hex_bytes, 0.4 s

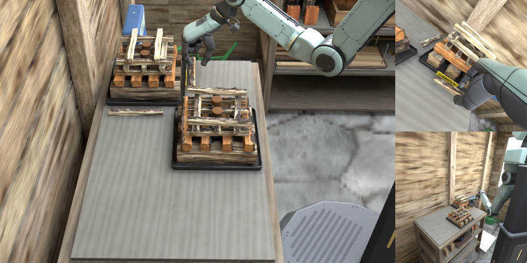R 5 945 1337, 0 100 -1, -100 0 1, 12, tips 20 34 148, 21 78 150, 8 53 90, -13 49 80. Base. Camera 1015, 1 69 73, 100 -1 0

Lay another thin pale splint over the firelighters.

7E180681F800800800E3A800800800800800800800800800800800800800800800
